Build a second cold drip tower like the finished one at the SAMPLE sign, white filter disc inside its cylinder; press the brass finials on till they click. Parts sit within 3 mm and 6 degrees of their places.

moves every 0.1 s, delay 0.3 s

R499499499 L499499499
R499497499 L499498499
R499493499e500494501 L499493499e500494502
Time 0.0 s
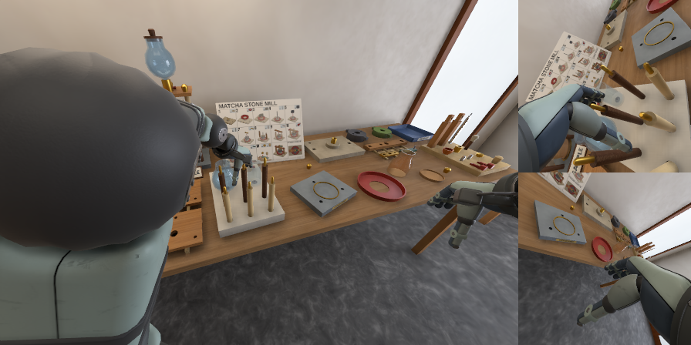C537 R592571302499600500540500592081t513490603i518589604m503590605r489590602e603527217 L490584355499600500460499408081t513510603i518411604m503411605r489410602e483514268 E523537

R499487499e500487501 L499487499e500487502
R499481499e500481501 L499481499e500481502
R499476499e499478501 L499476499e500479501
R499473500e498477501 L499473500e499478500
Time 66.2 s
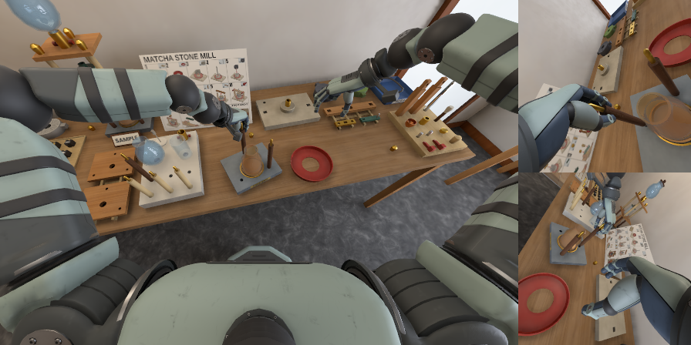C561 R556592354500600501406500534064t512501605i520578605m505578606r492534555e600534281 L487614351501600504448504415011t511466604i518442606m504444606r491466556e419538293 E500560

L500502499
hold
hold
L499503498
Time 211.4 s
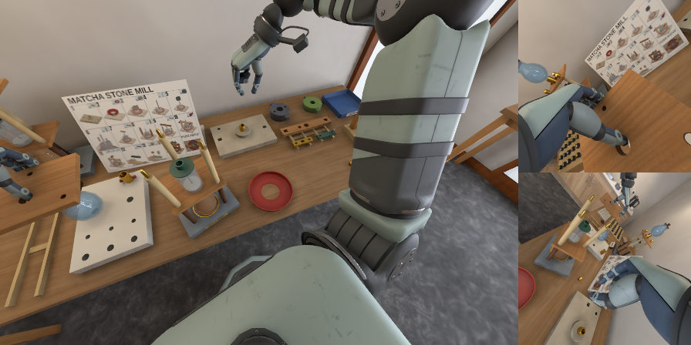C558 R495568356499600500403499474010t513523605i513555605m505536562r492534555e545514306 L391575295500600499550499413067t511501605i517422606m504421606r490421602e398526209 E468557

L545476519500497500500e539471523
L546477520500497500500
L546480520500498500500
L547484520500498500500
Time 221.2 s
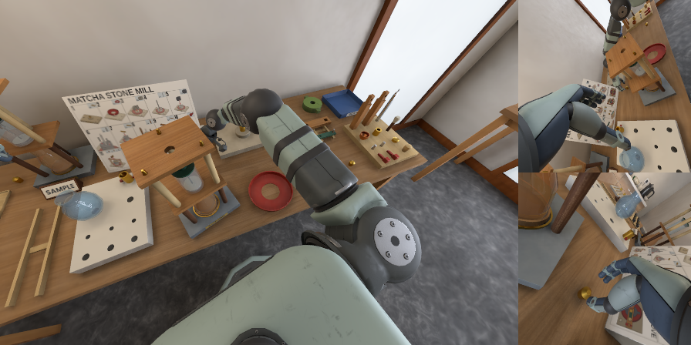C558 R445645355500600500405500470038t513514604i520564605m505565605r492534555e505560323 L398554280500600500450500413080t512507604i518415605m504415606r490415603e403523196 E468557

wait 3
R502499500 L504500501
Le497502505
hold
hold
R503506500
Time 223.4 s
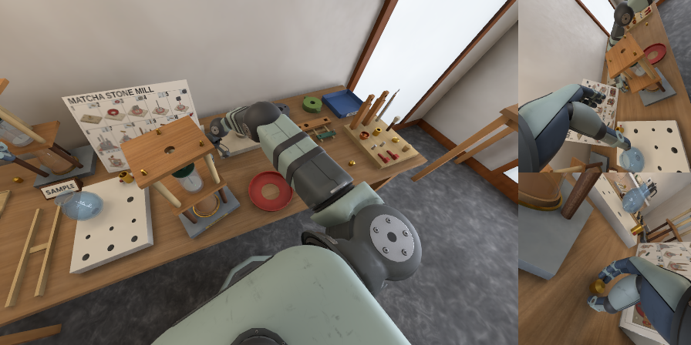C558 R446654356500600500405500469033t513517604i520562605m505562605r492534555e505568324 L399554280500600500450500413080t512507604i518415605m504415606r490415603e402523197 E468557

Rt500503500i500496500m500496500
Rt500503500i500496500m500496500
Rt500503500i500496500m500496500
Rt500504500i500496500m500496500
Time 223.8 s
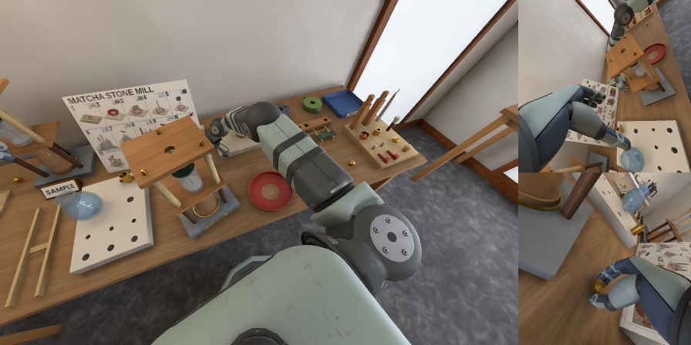C558 R446654356500600500405500469023t513521604i520557605m505557605r492534555e505568324 L399554280500600500450500413080t512507604i518415605m504415606r490415603e402523197 E468557

Rt500499500i500501500m500496500
Ri500501500m500496500
Rt500503499i500498499m500500499
Rt500509498i500495499m500499499r500500498
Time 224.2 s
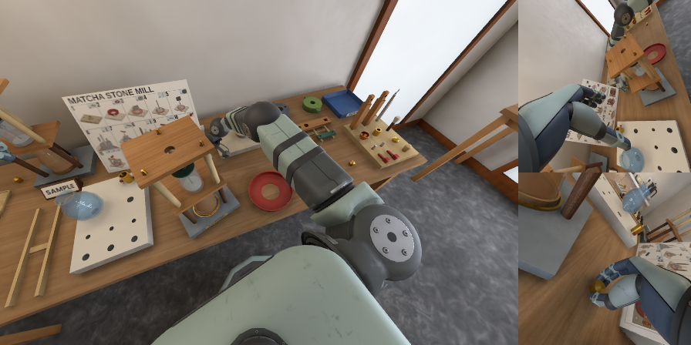C558 R446654356500600500405500469019t513523605i520555606m505553605r492534555e505568324 L399554280500600500450500413080t512507604i518415605m504415606r490415603e402523197 E468557

hold
Rt500506499i499497500r500500497
Rt501506499i499496499m500498499
Rt501507499m500497499r500500498
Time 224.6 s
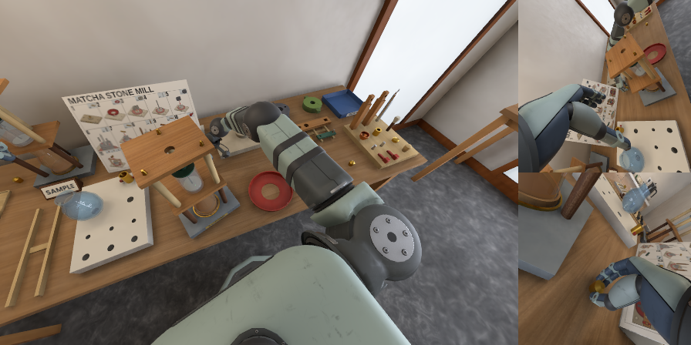C558 R446654356500600500405500469017t512524604i520554605m505553605r492534554e505568324 L399554280500600500450500413080t512507604i518415605m504415606r490415603e402523197 E468557

Ri499495499r500500498
R501498499t501509498r500500498
R501492499m500496499r500500498
R502483499t502509498r500500498
R503469497500501500500i499494498r500501498
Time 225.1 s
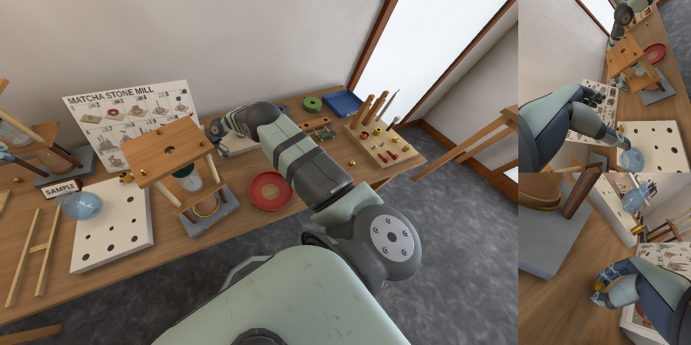C558 R446654356500600500405500469017t512524604i520554606m505553605r492534551e505568324 L399554280500600500450500413080t512507604i518415605m504415606r490415603e402523197 E468557

R503459495r500501498
R503451493500502500500t501510497
R504447493500502500500t501511497i499493498m500496498r500501499
R503445493500502500500
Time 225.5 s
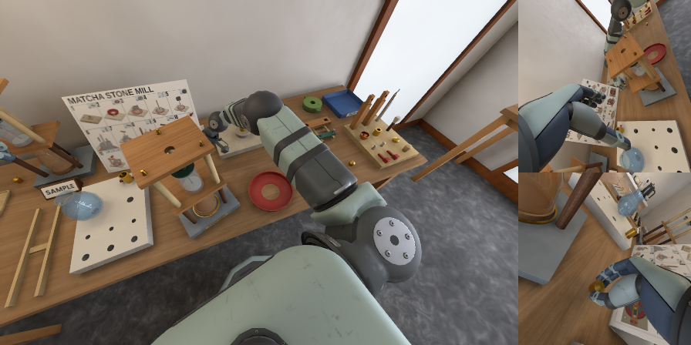C558 R446645355500600500405500470017t513524605i520554606m505552605r492534549e505562323 L399554280500600500450500413080t512507604i518415605m504415606r490415603e402523197 E468557

R503445494500502500500r500501499
R502445494500502500500
R501445494500502500500
R501445494500502500500
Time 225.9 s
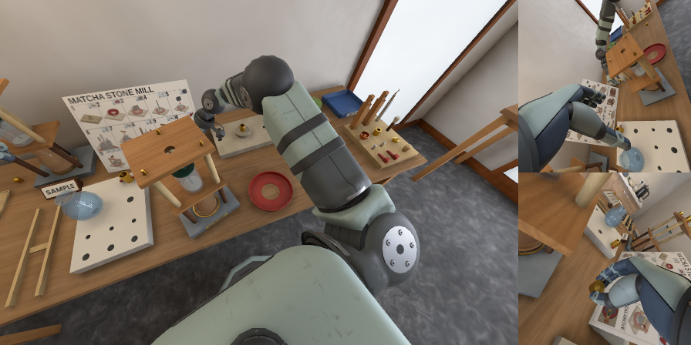C558 R447623353500600500404500473016t513524604i520554605m505552605r492535548e507543318 L399554280500600500450500413080t512507604i518415605m504415606r490415603e402523197 E468557

R501446493500502500500
R500446491500502500500
R499446489499502500500
R499446486500503500500
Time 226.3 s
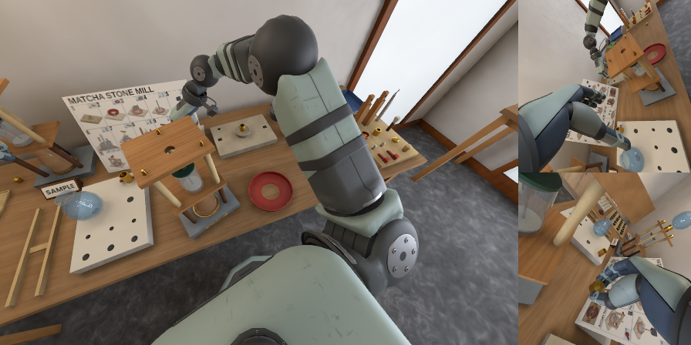C558 R447599351500600501403500476016t513524604i520554605m505552605r492536547e511530311 L399554280500600500450500413080t512507604i518415605m504415606r490415603e402523197 E468557

R499448483500503500500
R499451476500502500500
R499456470500503500500
R500466463500503500500
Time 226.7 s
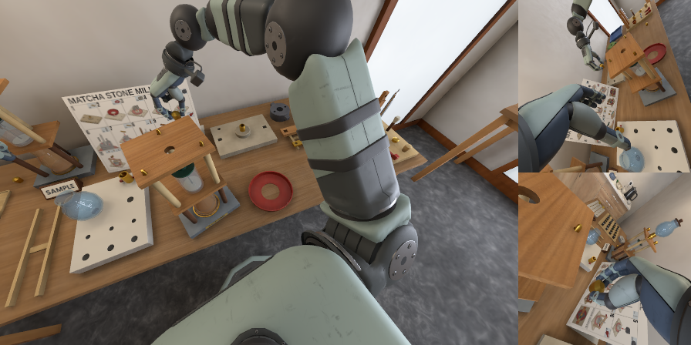C558 R446576345500600501402500480016t513524604i520554605m505552605r492536547e516521305 L399554280500600500450500413080t512507604i518415605m504415606r490415603e402523197 E468557

R500477460500503500500
R501492465500502500500
R502504474500502500500
R503511486
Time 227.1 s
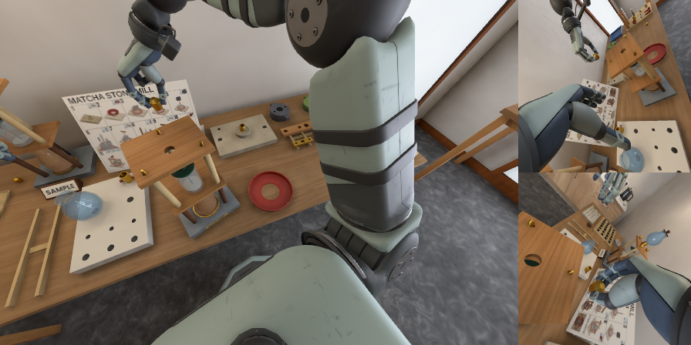C558 R444558330500600501401500484016t513524604i520554605m505552605r492536547e521510292 L399554280500600500450500413080t512507604i518415605m504415606r490415603e402523197 E468557

R503512496
R502507500
hold
hold
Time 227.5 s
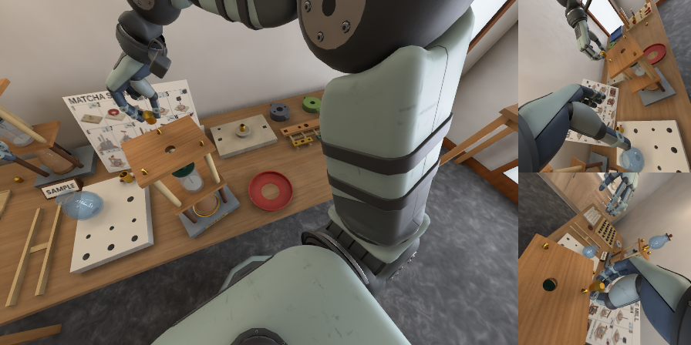C557 R445562323500600501401500486016t513524604i520554605m505552605r492536547e520507284 L399554281500600500450500413080t512507604i518415605m504415606r490415603e402523198 E468557

hold
hold
hold
Rt500511497m500497499
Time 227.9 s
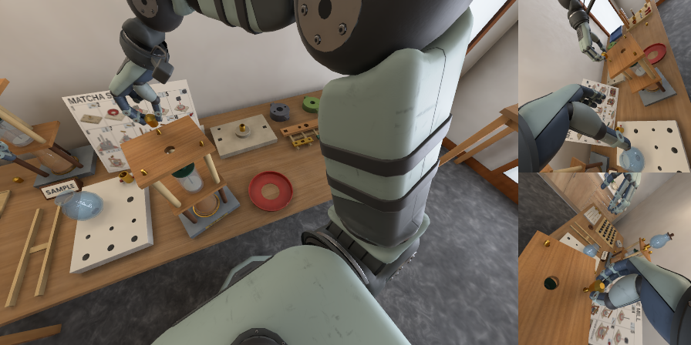C558 R445562323500600501401500486016t513524604i520554605m505552605r492536547e520507284 L399554280500600500450500413080t512507604i518415605m504415606r490415603e402523197 E468557

hold
hold
hold
R501502500499501499500
R501505501
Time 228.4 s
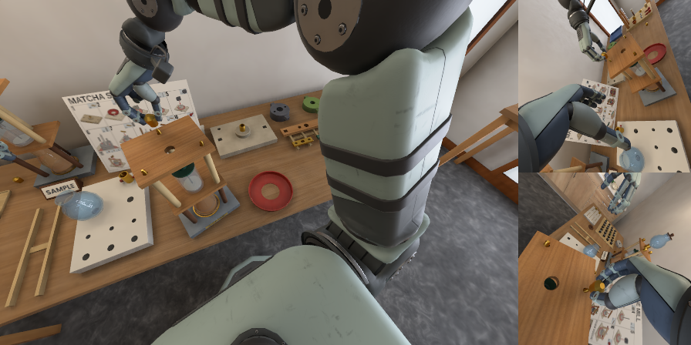C558 R445562323500600501401500486016t513524604i520554605m505552605r492536547e520507284 L399554280500600500450500413080t512507604i518415605m504415606r490415603e402523197 E468557

R501507500499501499500
R501507500
R501506499
R502506499
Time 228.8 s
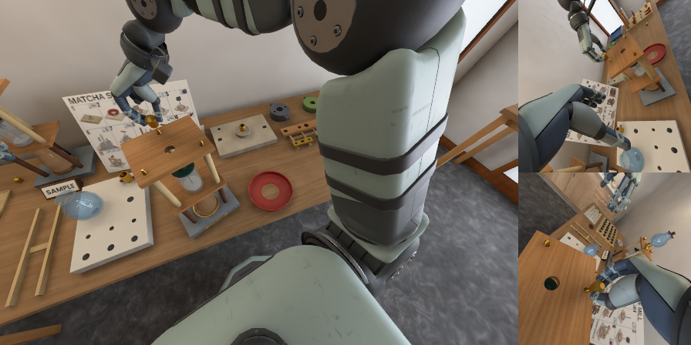C558 R445564323501600499401501487016t512524604i520554605m505552605r492536547e519508284 L399554280500600500450500413080t512507604i518415605m504415606r490415603e402523197 E468557

R503507499
R502507499
R502504500
hold
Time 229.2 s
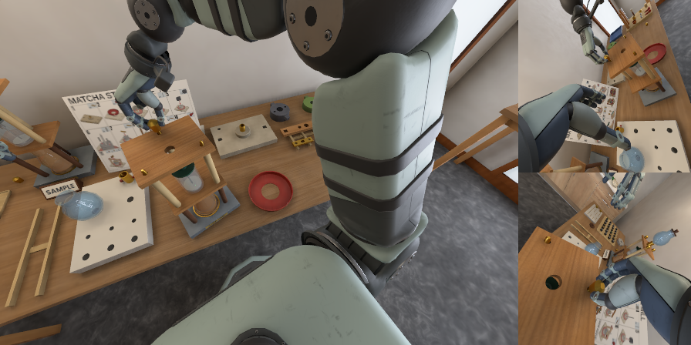C558 R444567323502600499401501487016t512524604i520554605m505552605r492536547e518508284 L399554280500600500450500413080t512507604i518415605m504415606r490415603e402523197 E468557

hold
hold
hold
Rt501505499i500497499m500498499
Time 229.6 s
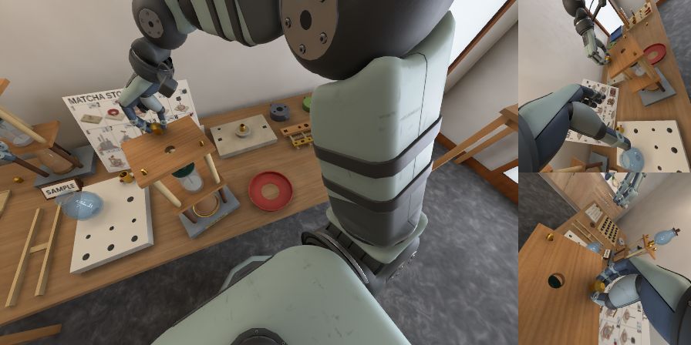C558 R445568323501600499401501488017t512524604i520554605m505552605r492536547e518508284 L399554280500600500450500413080t512507604i518415605m504415606r490415603e402523197 E468557

Rt499500500i500499500m500499500
Rt500499500i500501500m500501500
R501498499
R501492499t500499500i500501500m500502500
R502485500i500502500m500502500
R503479500500502501500t500495500i500505500m500505500
R506478500500504500500t500492500i500508500m500509500r500499504
R513482503500507500500i500508500m500509500r500498505
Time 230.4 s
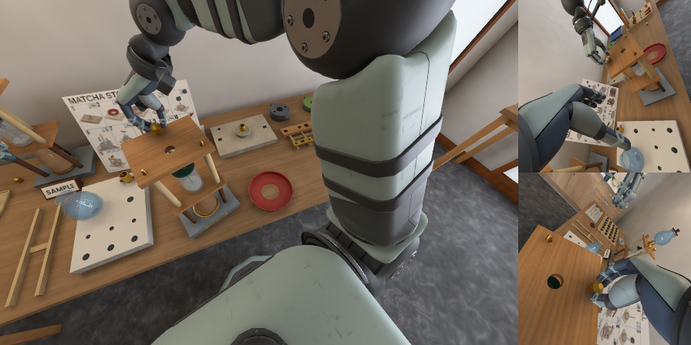C558 R445565323502600499401501488021t512522605i520556606m505554605r492536547e519508284 L399554280500600500450500413080t512507604i518415605m504415606r490415603e402523197 E468557

R521489506500510500500i500505500r500498507
R534497511500514500500t501498500
R544504515501516500500r500500503e511492478
R550510518501517500500r500500502e493498474
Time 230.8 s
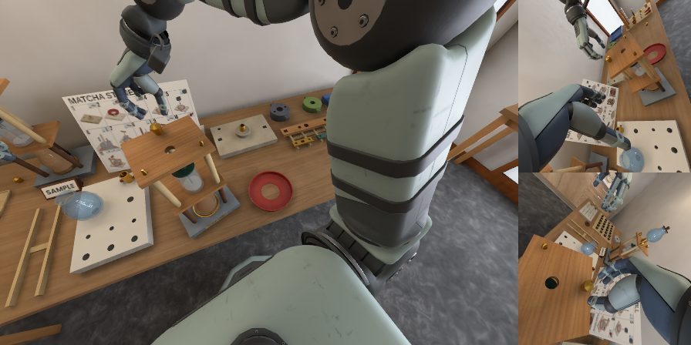C558 R448559324501600499400501495036t512515605i520564606m505563605r492534551e522506283 L399554280500600500450500413080t512507604i518415605m504415606r490415603e402523197 E468557

R552513518500517500500e478503476
R551515517500516500500e479505484
R549517517500516500500e489503492
R550520517500516500500e497501498
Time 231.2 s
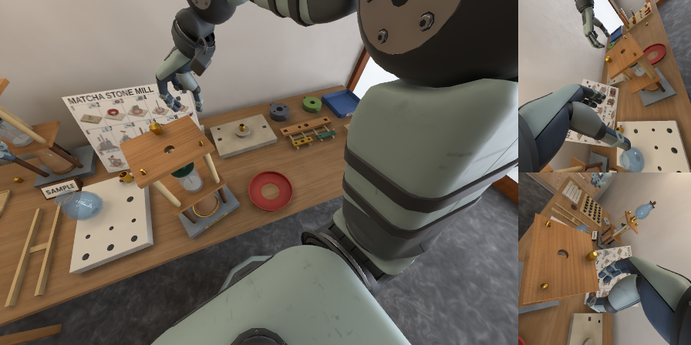C558 R469562332501600499403501522038t513514605i520565606m505564605r492534555e522504271 L399554280500600500450500413080t512507604i518415605m504415606r490415603e402523198 E468557

R551521517500516499500
R550522516500516499500
R549522515501516500500
R549523515501516500500e500501513
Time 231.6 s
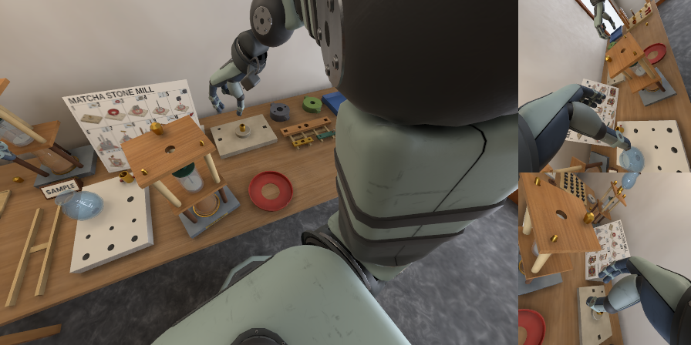C558 R487569338500600499409501542038t513514605i520565606m505564605r492534555e520504268 L399554281500600500450500413080t512507604i518415605m504415606r490415603e402523198 E468557

R549524515500516499500e499503517
R548524514500517499500e504502519
R548525513500518500500e508501520
R548525512500518500500
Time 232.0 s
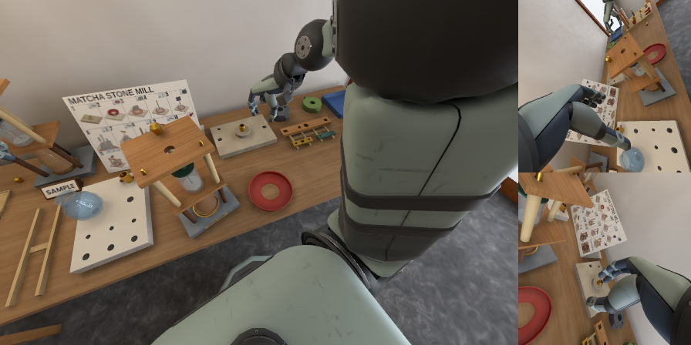C557 R510581346500600499424501565038t513514605i520565606m505564605r492534555e521504274 L399554281500600500450500413080t512507604i518415605m504415606r490415603e402523198 E468557

R548526512501518500500
R547526511501518500500
R547527510500518500500
R546526508500519500500
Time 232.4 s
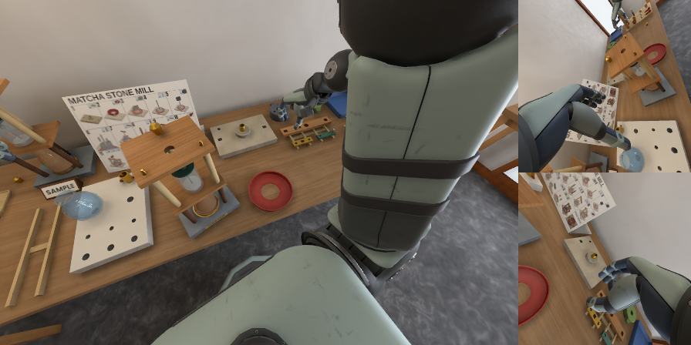C558 R531592352500600499444501583038t513514605i520565606m505564605r492534555e526505283 L399554280500600500450500413080t512507604i518415605m504415606r490415603e402523198 E468557

R545526507500519499500
R545526505501519499500
R544526504501519500500
R543527503500519500500
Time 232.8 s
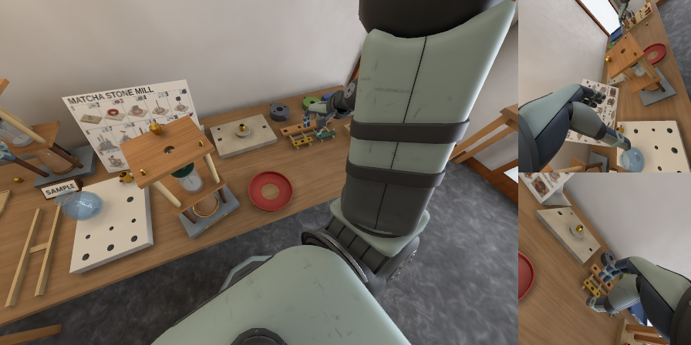C558 R550603355500600499469501595038t513514605i520565606m505564605r492534555e534507294 L399554280500600500450500413080t512507604i518415605m504415606r490415603e401523197 E468557

R543528502500519500500
R544529500500519500500
R545530500501519500500e520522528
R544532500501518499500
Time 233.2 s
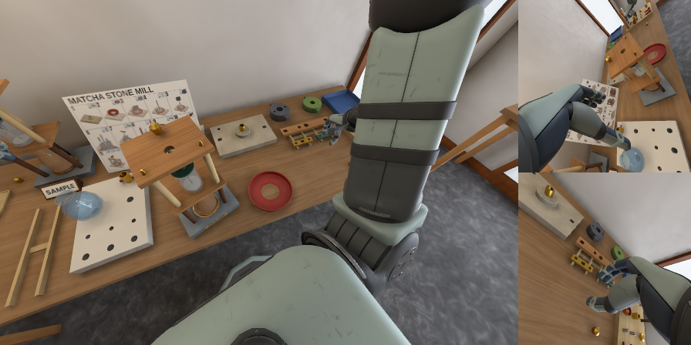C558 R567614357500600499493501600038t513514605i520565606m505564605r492534555e540511303 L399554280500600500450500413080t512507604i518415605m504415606r490415603e401523197 E468557

R543533500500516499500e529525522
R541534501500514500500e534525518
R538533501501512500500
R532529502501508500500
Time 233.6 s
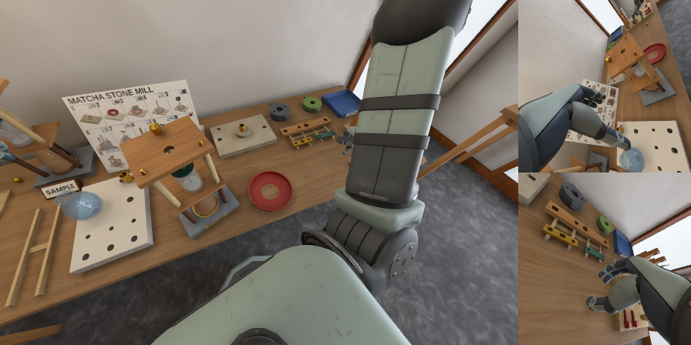C558 R586628357500600500520500598038t513514605i520565606m505564605r492534555e550520314 L398554280500600500450500413080t512507604i518415605m504415606r490415603e401523197 E468557

R525524503500506500500
R517517502500504500500
R510511501500502499500
R505505500
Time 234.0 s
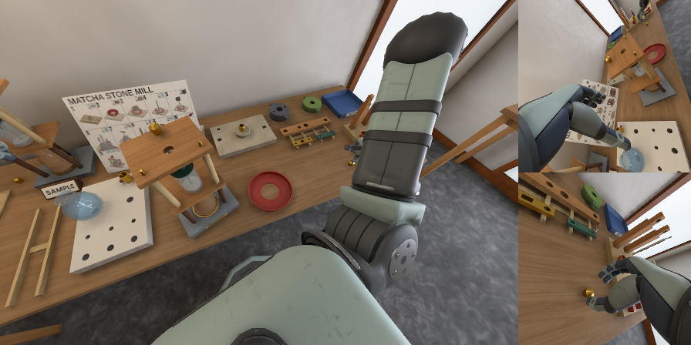C558 R602643358500600500536500593038t513514605i520565606m505564605r492534555e565534322 L398554280499600500450500413080t512507604i518415605m504415606r490415603e401523197 E468557

hold
hold
hold
hold
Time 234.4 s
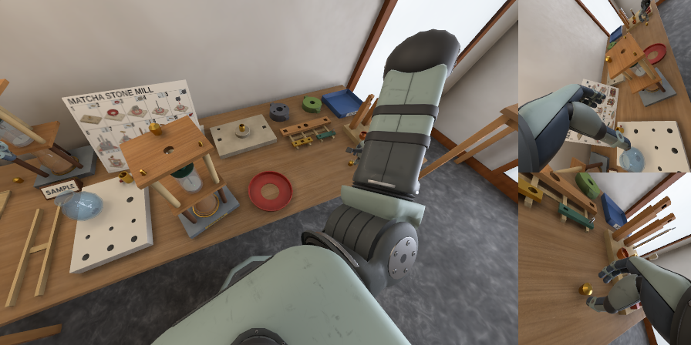C558 R605646359500600500538500592038t513514605i520565606m505564605r492534555e567537323 L398554280500600500450500413080t512507604i518415605m504415606r490415603e401523197 E468557

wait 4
R499499499
R498499499
hold
hold
hold
R500505500
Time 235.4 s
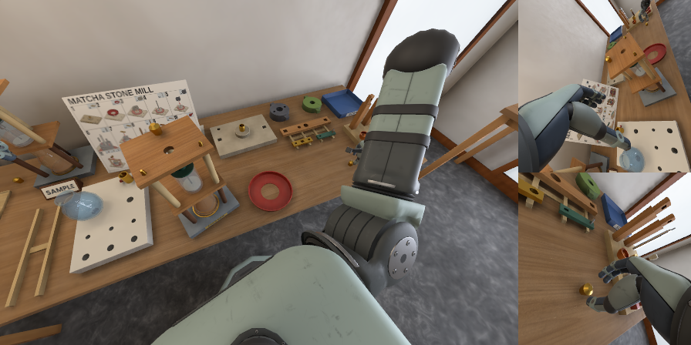C558 R604646359500600500538500592038t513514605i520565606m505564605r492534555e567537323 L398554280500600500450500413080t512507604i518415605m504415606r490415603e401523197 E468557

R500511501501501501500
R500515501
R500515500
R500513499
R500509499
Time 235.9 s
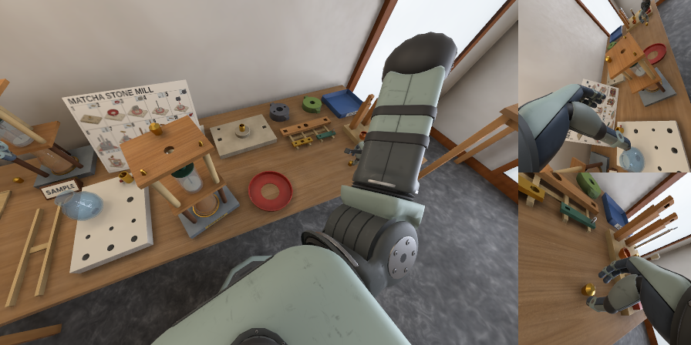C558 R604649359500600500539500592038t513514605i520565606m505564605r492534555e569540325 L398554281500600500450500413080t512507604i518415605m504415606r490415603e401523197 E468557

R500504499
hold
hold
Rt500502500i500498500m500499500
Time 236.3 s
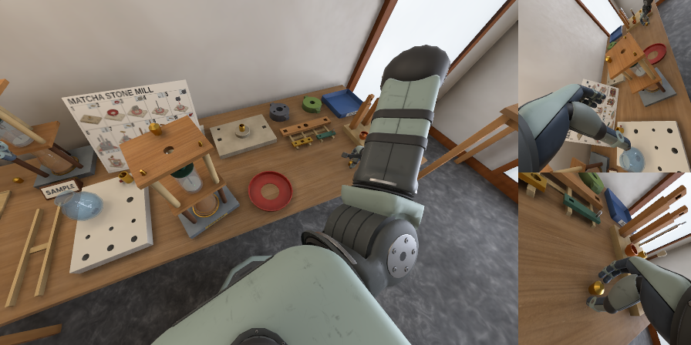C558 R604654360500600500539500592038t513514605i520565606m505564605r492534555e570543326 L398554280500600500450500413080t512507604i518415605m504415606r490415603e401523197 E468557

Rt500505500i500494500m500495500
Rt500505500
Rt500505500i500494500m500495500
Rt500505500i500494500m500495500
Rt500505500i500494500m500495500
Rt500505500i500494500m500495500
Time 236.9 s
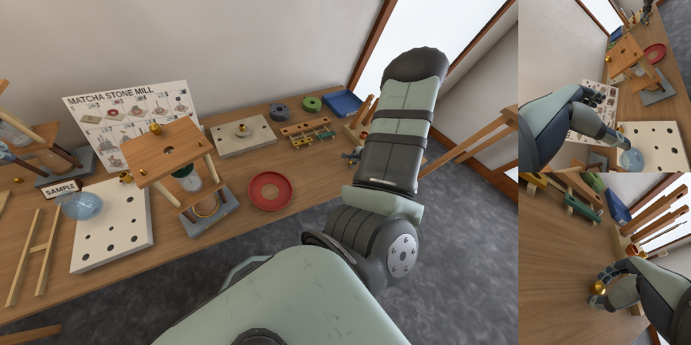C558 R604654360500600500539500592031t513517605i520560606m505561605r492534555e571543326 L398554280500600500450500413080t512507604i518415605m504415606r490415603e401523197 E468557

Rt500505500i500494500m500495500
Rt500500499i500499499m500495500
Rt500502499i500497499m500499500
Rt500507498i499496499m500499499r500500499
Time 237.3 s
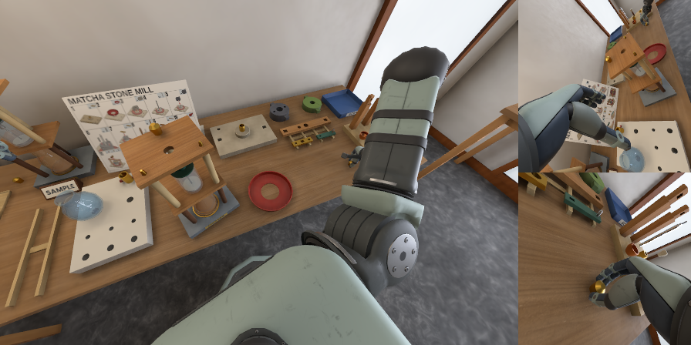C558 R604654360500600500539500592019t513522605i520554606m505555605r492534555e570543326 L398554280500600500450500413080t512507604i518415605m504415606r490415603e401523197 E468557

Rt501513497i499494498m500498498r500500498
Rt501511498i499495499r500500497
Ri499494499m500497499
Rr500500498
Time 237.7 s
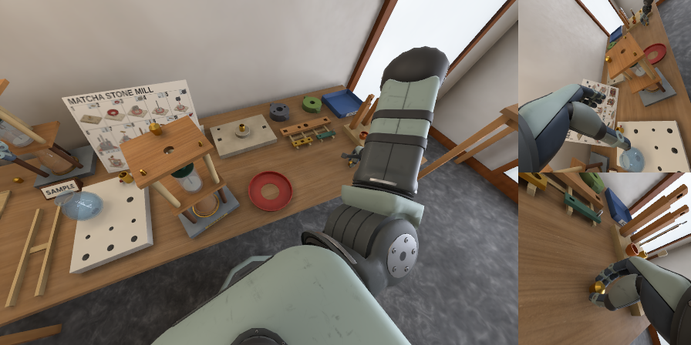C558 R604654360500600500539500592018t512522604i520552606m505553605r492534555e570543326 L398554280500600500450500413080t512507604i518415605m504415606r490415603e401523197 E468557

Ri499493498r500500498
Rm500496499r500500498
R500499499
R500493499500499500500t502511497r500500498
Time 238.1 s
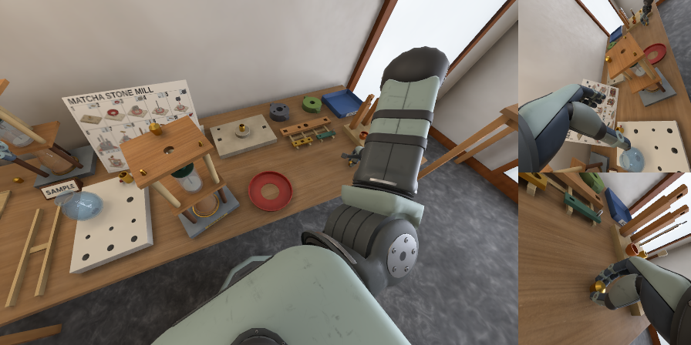C558 R604654360500600500539500592017t512524605i520552606m505553605r492534552e571543326 L398554281500600500450500413080t512507604i518415605m504415606r490415603e401523197 E468557

R499485499500498500500r500500498
R497478499500493500500
R493475499500488500500m500496498r500501498
R487474498500484500500t502512497i498493498
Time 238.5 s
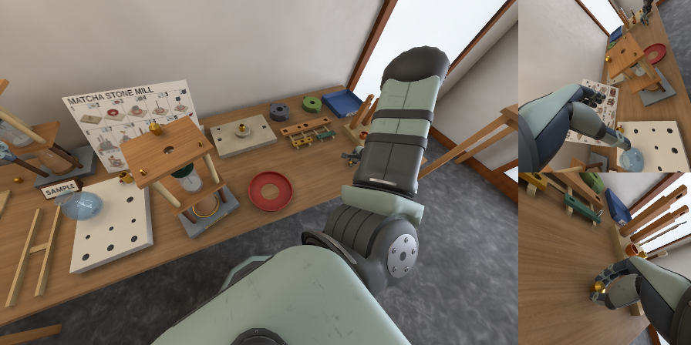C558 R604653359500600500538500592017t512523605i521552606m505553605r492534550e570543325 L398554280500600500450500413080t512507604i518415605m504415606r490415603e401523197 E468557

R482473498501482500500m500495498
R479473498501481500500i498492497r500501499
R477474497500481500500
R474475496500482500500r500501499
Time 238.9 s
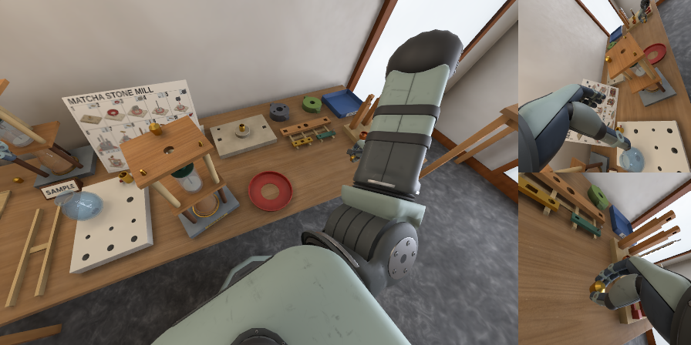C558 R601644359500600500523500597017t513524605i520552606m505553605r492534548e568536323 L398554280500600500450500413080t512507604i518415605m504415606r490415603e401523197 E468557

R473474496500482500500
R472474495500482500500
R472474494500482500500
R471474494500481500500
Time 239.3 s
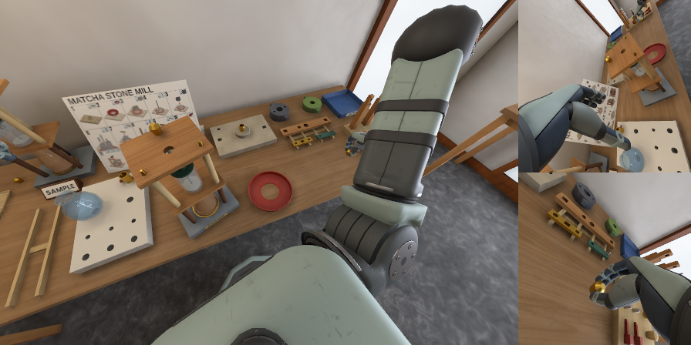C558 R591633359500600501496499600017t513524605i520552606m505553605r492535547e564528319 L398554281499600500450500413080t512507604i518415605m504415606r490415603e401523197 E468557

R470473494500481500500
R469473493500482501500
R468473492500482501500
R467473491500482500500
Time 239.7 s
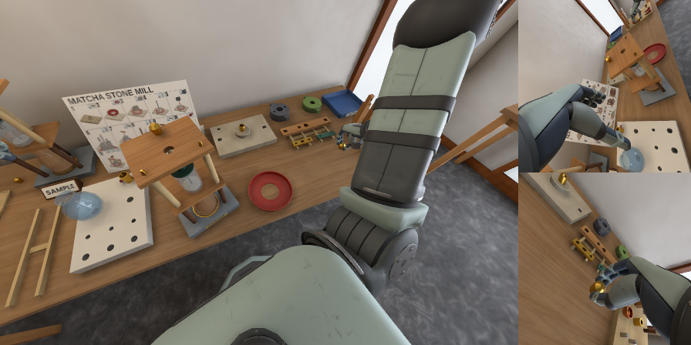C558 R579622357500600501469499595017t513523605i520552606m505553605r492536547e557521314 L398554281500600500450500413080t512507604i518415605m504415606r490415603e401523197 E468557

R467472490500481500500
R466472489500481500500
R465472489500482500500
R465472488500482501500
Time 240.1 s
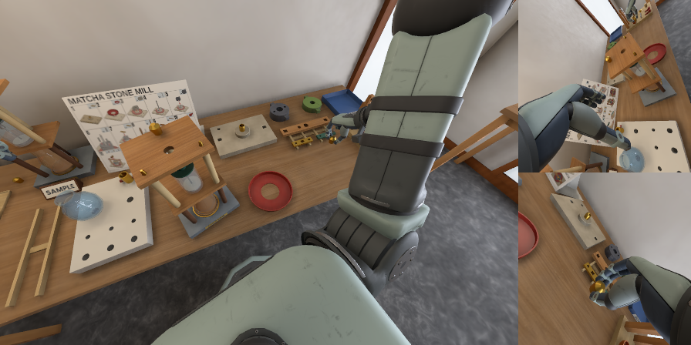C558 R565610354500600501444499583017t513523605i520552606m505553605r492536547e550514307 L398554280500600500450500413080t512507604i518415605m504415606r490415603e401523197 E468557

R465471487500482501500
R464471487500482500500
R463471486500481500500e481494481
R463472485500481500500
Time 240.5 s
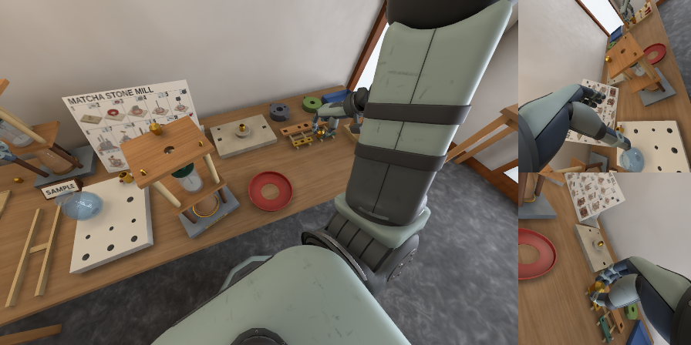C558 R548597349499600501421499562017t513523605i520552606m505553605r492536547e540507296 L399554281500600500450500413080t512507604i518415605m504415606r490415603e401523197 E468557

R462472485499482500500
R462472484499482500500e494493479
R461473483500482501500e501493478
R461473482500482501500e502494481
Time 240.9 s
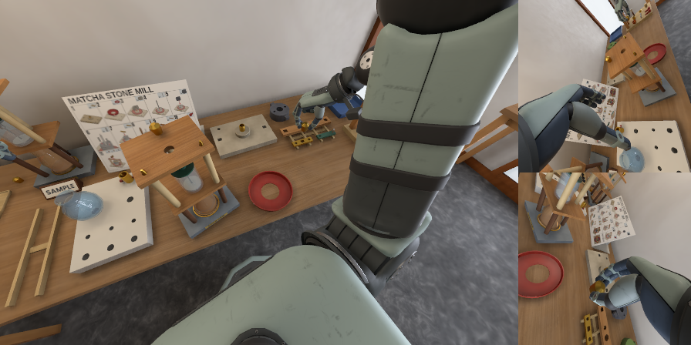C558 R532585343500600501407499538017t513523605i520552606m505553605r492536547e533504287 L399554281500600500450500413080t512507604i518415605m504415606r490415603e402523197 E468557

R460473481500482500500e506495483
R460474480500482500500e504497488
R459475480500482501500e498500495
R459477480500482501500e494501500
